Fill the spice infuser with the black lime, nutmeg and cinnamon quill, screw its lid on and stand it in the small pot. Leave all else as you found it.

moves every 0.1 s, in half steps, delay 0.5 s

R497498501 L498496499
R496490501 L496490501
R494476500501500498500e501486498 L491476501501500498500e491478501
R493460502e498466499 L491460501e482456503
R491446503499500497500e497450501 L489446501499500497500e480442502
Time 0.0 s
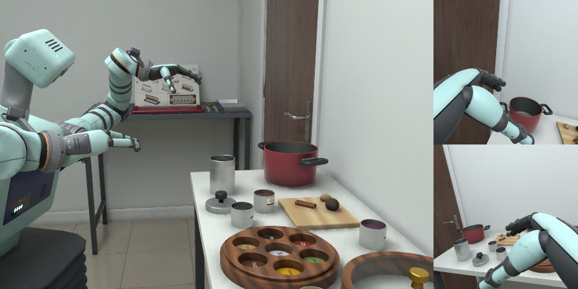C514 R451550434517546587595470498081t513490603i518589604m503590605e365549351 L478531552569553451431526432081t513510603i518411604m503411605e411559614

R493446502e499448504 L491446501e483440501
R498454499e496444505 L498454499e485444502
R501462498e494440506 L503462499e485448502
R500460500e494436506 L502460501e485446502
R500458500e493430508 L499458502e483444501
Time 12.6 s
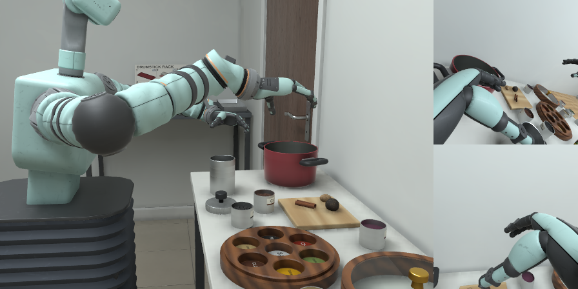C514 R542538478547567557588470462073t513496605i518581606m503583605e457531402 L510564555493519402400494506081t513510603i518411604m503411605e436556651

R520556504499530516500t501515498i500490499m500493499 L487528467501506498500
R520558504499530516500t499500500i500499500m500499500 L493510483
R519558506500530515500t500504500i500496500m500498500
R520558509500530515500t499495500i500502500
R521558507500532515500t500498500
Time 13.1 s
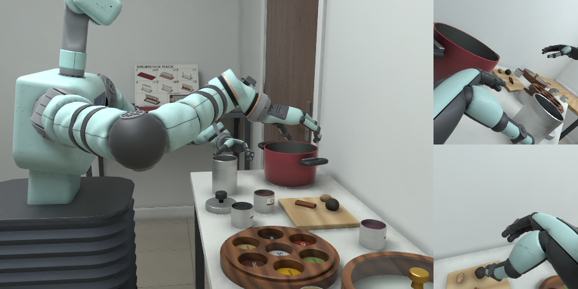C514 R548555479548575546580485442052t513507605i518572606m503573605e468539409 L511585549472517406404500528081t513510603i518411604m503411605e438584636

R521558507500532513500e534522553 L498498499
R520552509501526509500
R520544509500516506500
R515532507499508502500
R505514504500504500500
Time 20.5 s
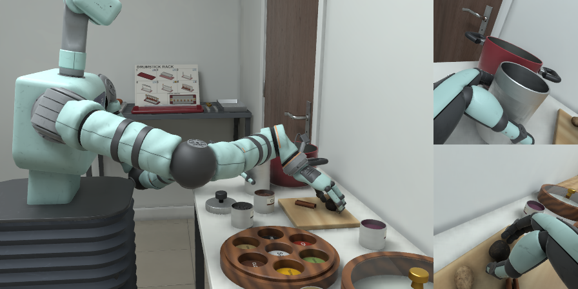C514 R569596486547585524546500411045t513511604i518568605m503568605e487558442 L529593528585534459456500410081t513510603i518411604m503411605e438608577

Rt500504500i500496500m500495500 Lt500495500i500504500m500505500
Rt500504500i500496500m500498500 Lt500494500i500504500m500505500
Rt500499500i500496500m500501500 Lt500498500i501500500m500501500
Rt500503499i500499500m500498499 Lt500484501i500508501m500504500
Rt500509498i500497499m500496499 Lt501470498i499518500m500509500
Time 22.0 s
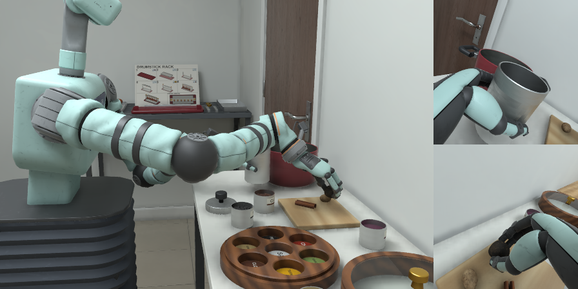C514 R568587489544586527551501414024t513520604i518557605m503558605e488554441 L529582528582536456451504413061t512496605i517424605m503422605e442606577

R477432572501476503500 L558472550523528507500e544436581
R477432572501474503500 L561498553523528507500
R475434572502474501500 L560522550523528507500
R477446574504476501500 L555538547522526509500
R482466578504476501500 L548544540522524511500
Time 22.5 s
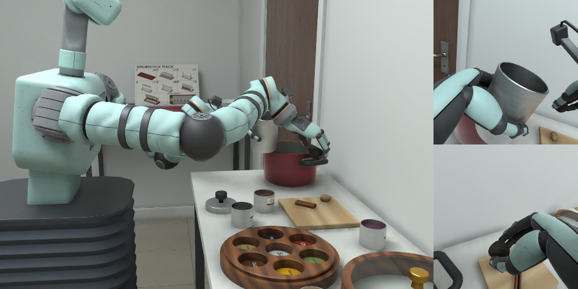C514 R563568508534587536570502429024t513520604i518557605m503557605e491545447 L535562533566550444428520433061t512496605i517424605m503422605e458594589

R487492574503478499500t500510498m500496498 L540544534518520510500
R492520558503482499500t501511498i500493499m500495499 L530536526513512506500
R496534541502488501500i500493498m500495498 L518522516507506504500
R498532527
R498520514503500499500 L498498499502500501500
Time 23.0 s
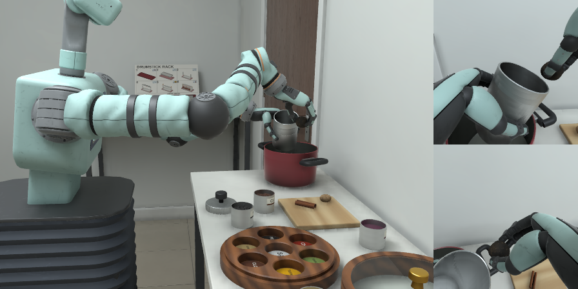C514 R557552529523587544585504447024t513520604i518557605m503557605e494537457 L551566545546567442412526460061t512496605i517424605m503422605e465579609

R496506505
hold
hold
R497498497 Lt504462492
hold
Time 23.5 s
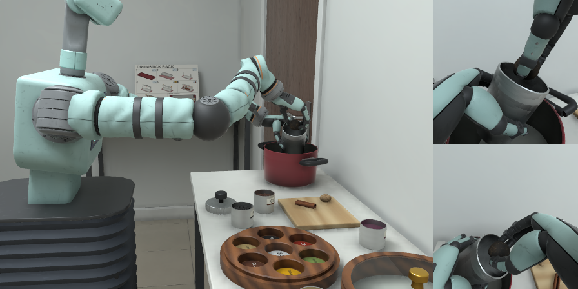C514 R556559542518586547590505457024t513520604i518556605m503557605e494540467 L557574550538574444408524470061t512496605i517424605m503422605e466574613

hold
hold
R497496497 L497496497
hold
L497496497
hold
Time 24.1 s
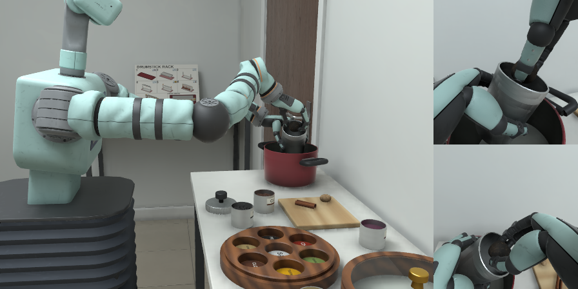C514 R556560543518586548590505457024t513520604i518556605m503557605e494541467 L557574550538574445408524470061t513496605i517424605m503422605e466574613

hold
R497496497t500509498i499495499m501497499
Rt500503500i500498500m500499500 Lt502463493i500525498m501514498
Rt500499500i500501500m500501500
Rt500499500i500501500
Rt500498500i500502500m500502500
R497494497t500498500i500502500m500502500
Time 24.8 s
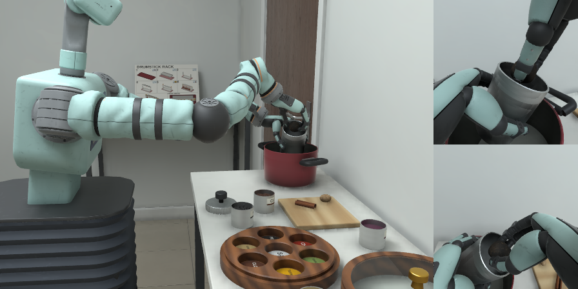C514 R556560542518586548590505457024t513520604i518556605m503557605e494541467 L557574550538574445408524470061t513496604i517424605m503422605e466574613

R495480488t500495500i500505500m500506500
R497468476498500499500t500496500i500505500e500480485
R503470457492498499500i500504500m500504500
R509482440484496497500
R513508431474494496500i500501500
R520530431468494496500
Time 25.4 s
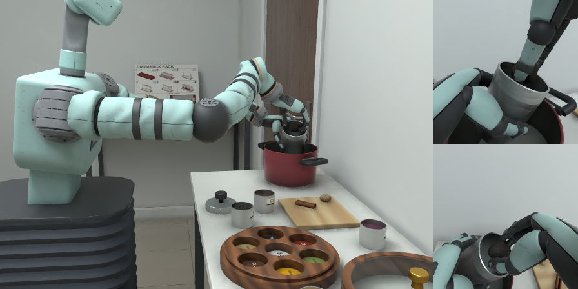C514 R556559542518586548590505457029t513517605i518559605m503559605e494541466 L557574550538574445408524470061t513496605i518424605m504422605e466574613

R523540434468492496500
R523546434466492495500
R522548436465492497500
R522550438465492499500
R519550445466492500500
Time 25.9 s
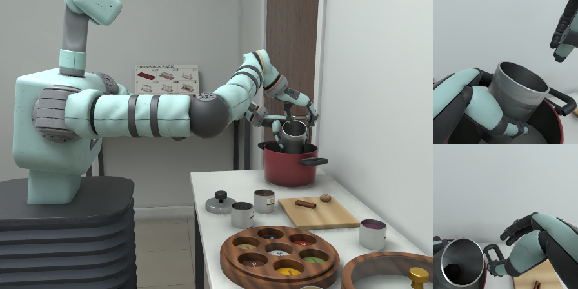C514 R558556529519591538591498459038t513514605i518564605m503564605e494538458 L557574550538574445408524470061t513496605i518424605m504422605e466574613

R518552455471494499500
R513550471475494500500
R509542484479488502500
R504522495480452504500e495500477
R498504499481414509500
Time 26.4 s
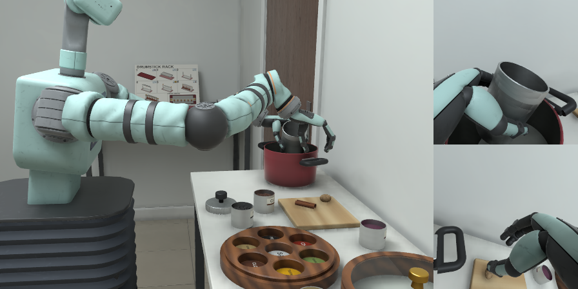C514 R565570510519598508594484470038t513513605i518564605m503565605e493542452 L557574550538574445408524470061t513496605i518424605m504422605e466574613

R494496498482398511500
R496494499481394513500
R498494499481392513500
R499492502484400512500
R499492504492438506500
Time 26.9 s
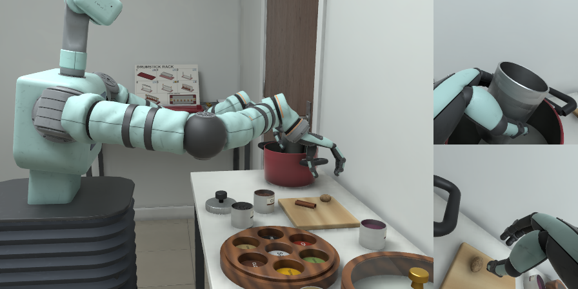C514 R569582502518598488598481494038t513513605i518564605m503565605e492545449 L557574550538574445408524470061t513496605i518424605m504422605e466574613

R497494503498478499500
hold
R494494498500500500500
hold
hold
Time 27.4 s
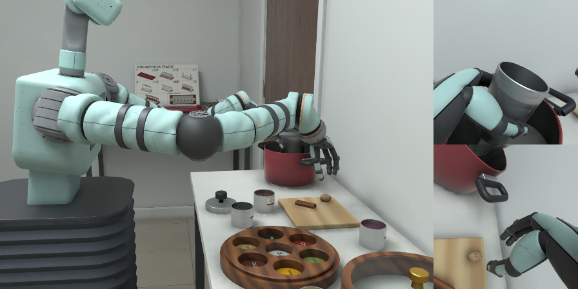C514 R569582502518598488560499580038t513513605i518564605m503565605e490544444 L557574549538574445408524470061t513496605i518424605m504422605e466574613

hold
Lt501462493
R497496501
hold
hold
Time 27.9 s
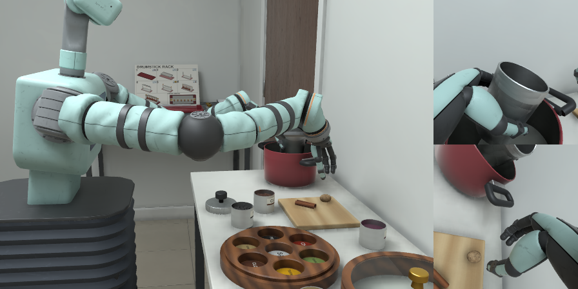C514 R569582502519598489552500585038t513513605i518564605m503565605e491545444 L557574549538574445408524470061t513496605i518424605m504422605e466574613

R494522498500496500500t500501500
R492546493500490500500
R494552492500488500500
R498548493500490500500
R499538496
R501528498
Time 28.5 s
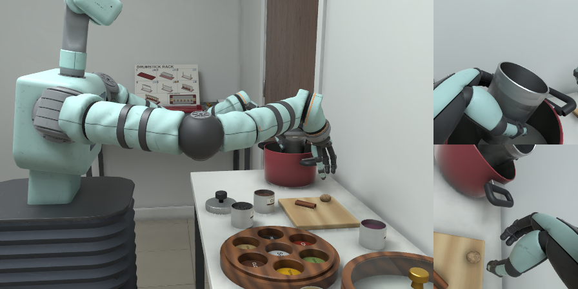C514 R569582502519598489552500585038t513513605i518564605m503565605e491545445 L557574550538574445408524470061t512496604i518424605m504422605e466574613

R501514498 Lt504463493
hold
hold
Rt500503500i500498500m500497500
Rt500505500i500495500m500495500
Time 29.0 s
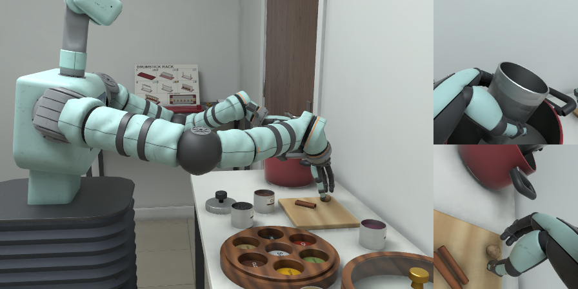C514 R569595501519598490545500589038t513514605i518564605m503565605e490552445 L557574549538574445408524470061t512496604i518424605m504422605e466574613

Rt500505500
Rt500505500i500495500m500495500
Rt500505500i500495500m500495500
Rt500505500i500495500m500495500
Rt500505500i500495500m500495500
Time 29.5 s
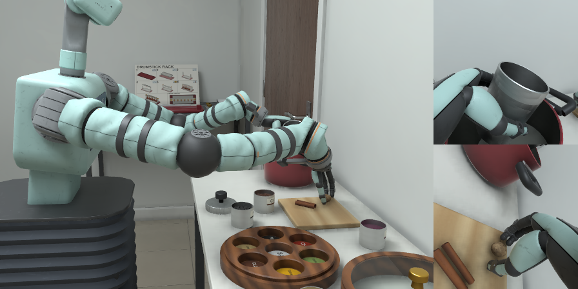C514 R569598500519598490545500589037t513515605i518564605m503564605e490553445 L557574550538574445408524470061t513496604i518424605m504422605e466574613

Rt500505500i500495500m500495500
Rt499500500i499500500m500495500
Rt500503499i500498500m500499500
Rt500509498i500495499m501499499
Rt501511497i500494498
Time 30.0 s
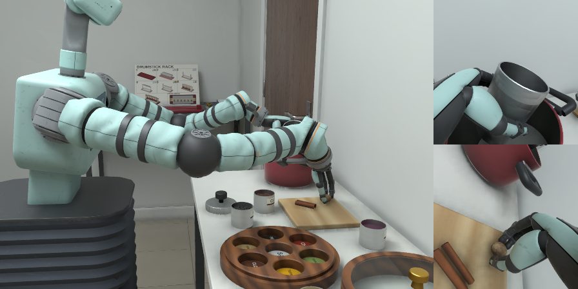C514 R569598500519598490545500589021t513522605i518556605m503556605e490553445 L557574550538574445408524470061t513496604i518424605m504422605e466574613

R496492501m500498498
R496470501504498499500t501510497i499493498m500496498
R495442503511498499500
R490422512520498502500t500510497
R484410524529496503500i500492498
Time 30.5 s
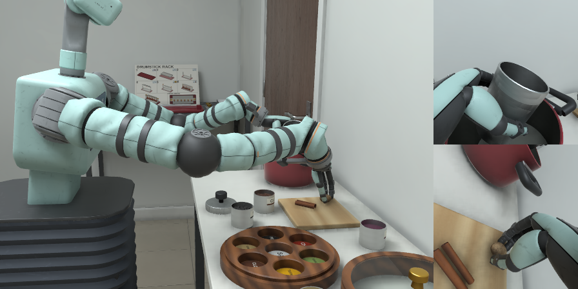C514 R569598500519598490545500589017t513524605i518554606m503553606e490553445 L557574550538574445408524470061t513496604i518424605m504422605e466574613

R479412540535496503500t501511497m500496499e500484494
R474418550537496503500t501513497i500491498
R471422558535496503500t501513496i499491497m500495499
R470426562535496503500
R469428564537496503500
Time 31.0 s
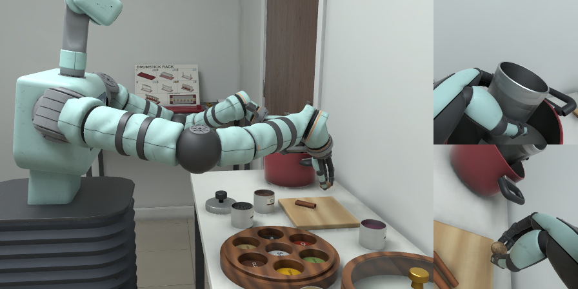C514 R569587502519598499544493589016t513525604i517554606m503553605e489550443 L557574550538574445408524470061t513496604i518424605m504422605e466574613

R469432564537496503500
R471446571535496503500
R474466576535496503500
R483502568530496503500
R491530554522496503500 Lt504462493m499514498
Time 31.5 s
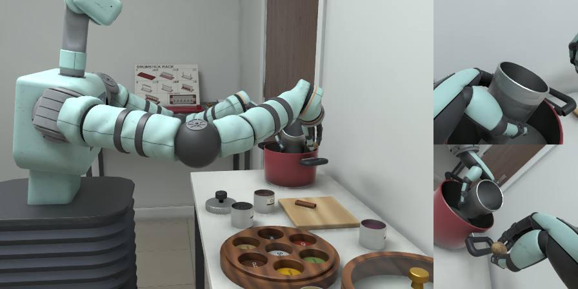C514 R562565517516594531541465584015t513525604i518554605m503552605e489548442 L557574550538574445408524470061t513496604i518424605m504422605e466574613

R496536539513498500500
R497530524504500499500
R496516511
hold
hold
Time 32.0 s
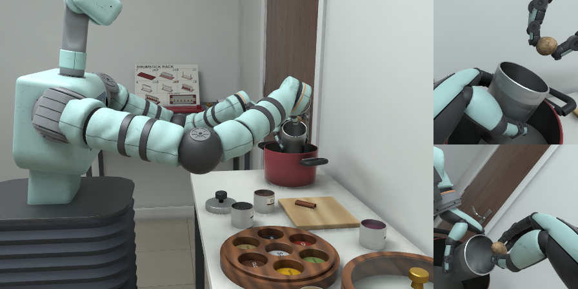C514 R556554537511579560540441570015t513525604i517554605m503552605e490554448 L557574550538574445408524470061t513496604i518424605m504422605e466574613

hold
Rt500507498i500495499m500498499
R496494499t500501500i500499500m500499500
R496494499t500499500i500501500m500501500
Rt500499500i500502500m500502500 Lt501462493
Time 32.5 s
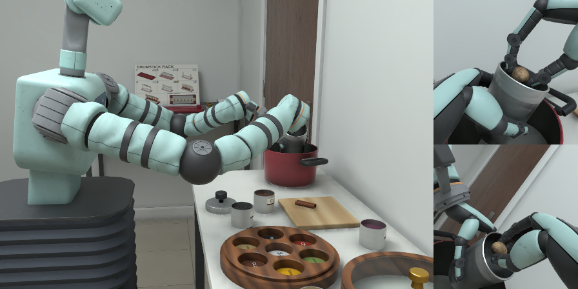C514 R556561544511576564540437567015t513525604i517554605m503552605e490560453 L557574550538574445408524470061t514496605i517424605m503423605e466574613

Rt500498500i500502500m500503500
R497494497t500498500i500503500m500503500
R495482490t500494500i500506500m500508500
R495468477
R494468458493500502500m501504500e501472471
R496476440486502504500m501501500e499464458
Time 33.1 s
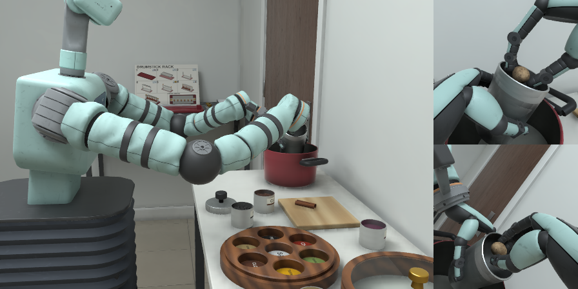C514 R556561543511576564540437567019t513523605i518555606m503554606e490560453 L557574550538574445408524470061t514496605i517424605m503423605e466574613

R498500426479504506500
R499520422472506508500
R499534422468508509500
R499538424468508507500
R498538426468506507500
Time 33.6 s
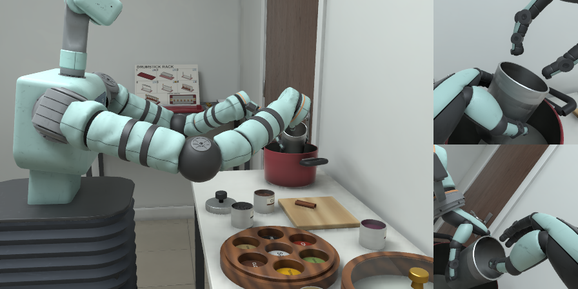C514 R555556538510577563540439568032t513517605i518562606m503562606e490556449 L557574550538574445408524470061t513496605i517424605m503422605e466574613

R500540427468506507500
R500540427468508507500
R499540429468508507500
R499540437471508506500
R500540448474506504500
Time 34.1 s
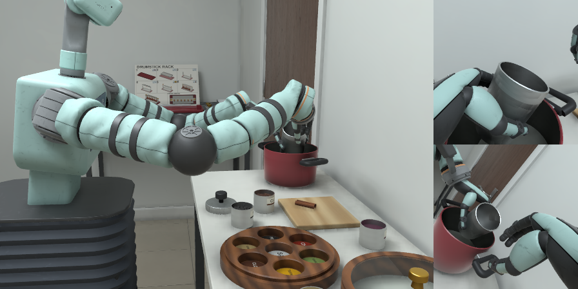C514 R556563516508591541548461578032t513517605i518562606m503562606e487549436 L557574549538574445408524470061t513496605i517424605m503422605e466574613

R500540466482504503500
R499534483
R497520495496500499500 Lt501463493m501514499
R498504499498500499500
hold
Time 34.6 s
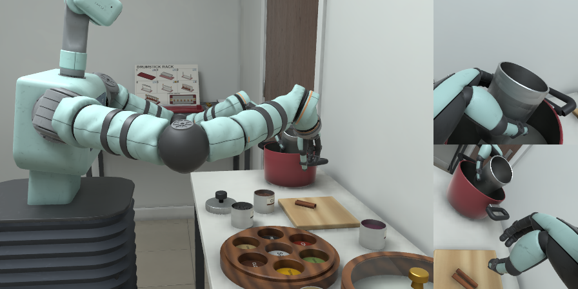C514 R556576495504599513556487582032t513517605i518562606m503562606e484546429 L557574549538574445408524470061t513496605i517424605m503422605e466574613

hold
hold
hold
R490518505t500502500i500498500m500498500
R484540510
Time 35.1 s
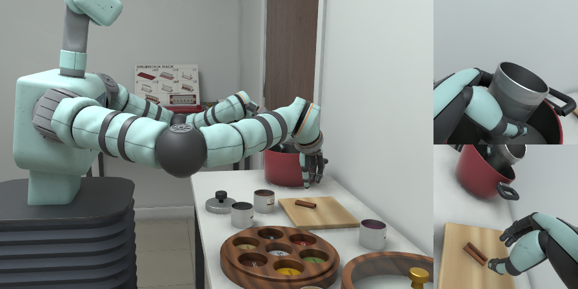C514 R557584490503600504557495582032t513517605i518562606m503562606e483547428 L557574549538574445408524470061t512496604i518424605m503422605e466574613

R485546508e497520501
R489546507
R494538505
R497528503 Lt504463493
R497514501
hold
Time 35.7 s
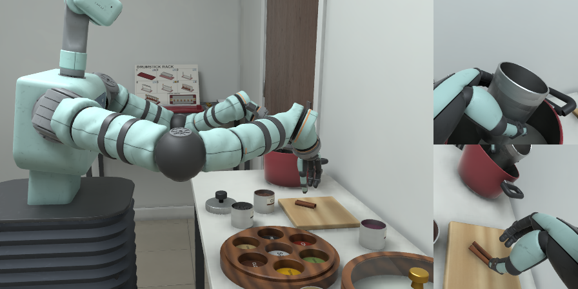C514 R555588491503600504557495582030t513518605i518561606m504560606e482550427 L557574549538574445408524470061t512496604i518424605m504422605e466574613

hold
Rt500505500i500494500m500494500
R497500501
Rt500505500i500493500m500494500
Rt500506500i500493500m500494500
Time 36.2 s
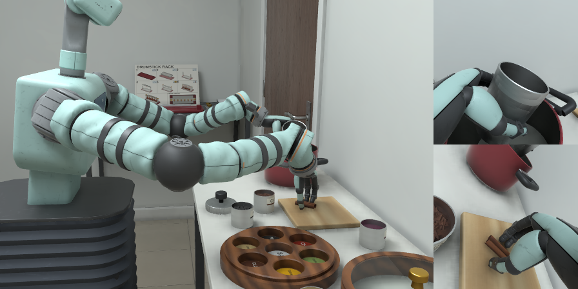C514 R554598492503600504557495582029t513518605i518560606m504560606e482554428 L557574549538574445408524470061t512496604i518424605m504422605e466574613

Rt500506500i500493500m500494500
Rt500506499i500493499m500494499
Rt500503499i500494499m500494499
Rt500506498i500496498m500499499
Rt501512497i500494498m500498499
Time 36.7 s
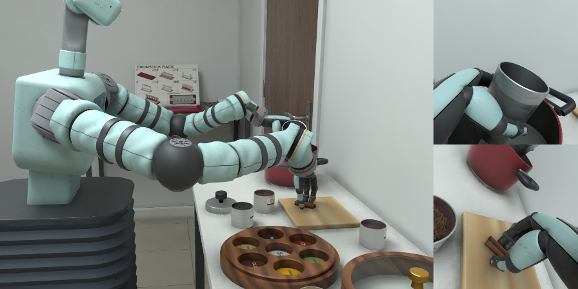C514 R554598492503600504557495582019t513522605i518553606m504553606e482554428 L557574549538574445408524470061t512496604i518424605m504422605e466574613

R497496501t502517495i499492497m500497498
R497474503504500499500
R498448512509500499500t501514496
R497430530516502497500i500491496
R497424549525502495500
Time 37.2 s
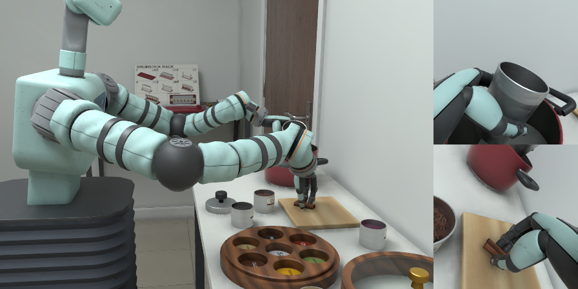C514 R554598492503600504557495582012t512523605i518548606m503548605e482554428 L557574549538574445408524470061t512496604i518424605m504422605e466574613

R497426564529500494500
R498432573529500494500
R499434575529502494500
R497436575529502494500
R497434575531500495500
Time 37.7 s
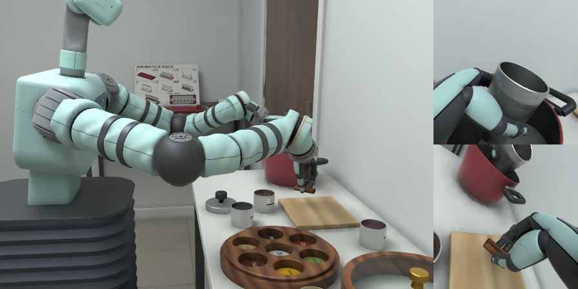C514 R554587497504599513558487580011t512525604i518548606m503549605e482551427 L557574549538574445408524470061t512496604i518424605m504422605e466574613

R497436575531500495500
R497444575529502494500 Lt504463493i499525498
R497454575528502496500e515506545
R499476571524500497500
R500502561518500495500
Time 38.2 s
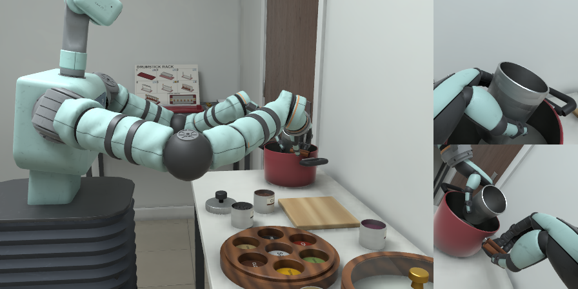C514 R555568518509591540557462573011t512525604i518548605m503549605e485551433 L557574550538574445408524470061t512496604i518424605m504422605e466574613

R499520544511502497500
R498522527
R498514512
hold
hold
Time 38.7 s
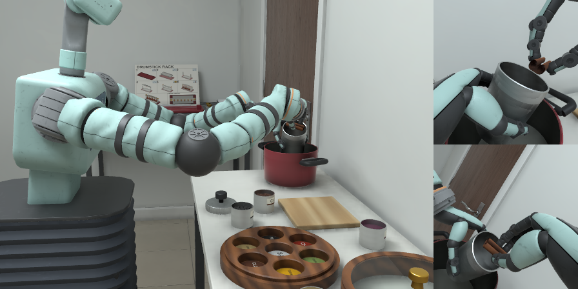C514 R555558539512578561556444561011t512525604i518548605m503549605e489553444 L557574550538574445408524470061t514496605i517424605m503422605e466574613

hold
R497496497t501507499i499496499m500497499
Rt500501500i500499500m500499500
R496494499t500499500i500501500m500501500
Rt500499500i500502500m500502500
Rt500498500i500502500m500503500
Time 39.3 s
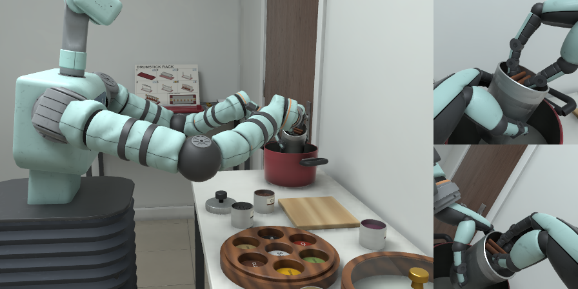C514 R556562544513576564556441558011t512525604i518548605m503549605e490557449 L557574550538574445408524470061t514496605i517424605m503422605e466574613

R496494499t500498500i500503500m500503500
R495482490t500495500i500508500m500508500
R492468479498498499500t500498500
R478466464492494498500m500504500 Lt501463493m501514498
R463472451487490494500
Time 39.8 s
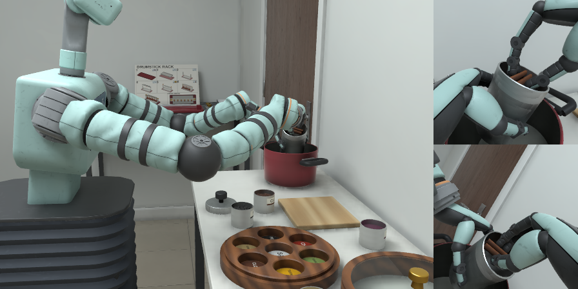C514 R556561544513576564556441558015t512523605i518550606m503551606e490557449 L557574550538574445408524470061t514496605i517424605m503422605e466574613

R451492449482486492500
R442512450477482493500
R439522454473478493500
R437526455473476493500
R437530455473476493500
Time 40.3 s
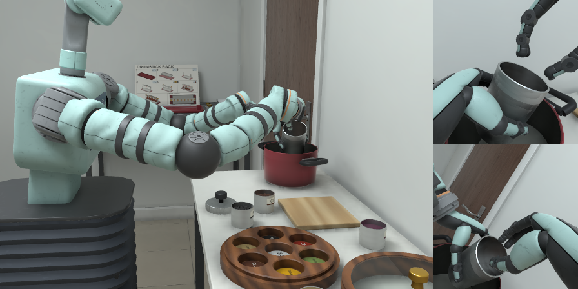C514 R553556538513578561554443562025t512520605i518558606m503558606e489554445 L557574550538574445408524470061t513496605i517424605m504422605e466574613

R439528455474476496500
R437528455473476498500
R436528457473476498500
R438530457473474498500
R439530455475474500500
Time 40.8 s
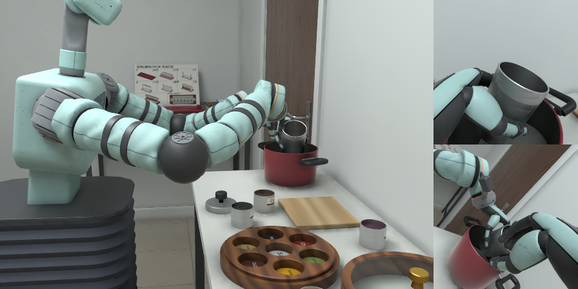C514 R538561524509589544537456582025t512520605i518558606m503558606e484552431 L557574550538574445408524470061t513496604i518424605m504422605e466574613

R439530455475474500500
R438530457474474502500
R441532460476476503500
R448536465478478504500
R462538473484484503500 Lt503463493m500514498
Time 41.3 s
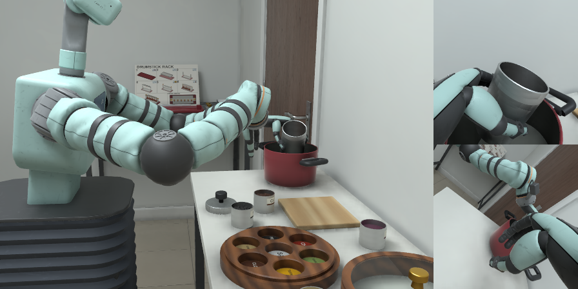C514 R521570510505597523515477596025t512520605i518558606m503558606e477549420 L557574549538574445408524470061t513496604i518424605m504422605e466574613

R476536484491492503500
R487522494
R496504499500498500500
hold
hold
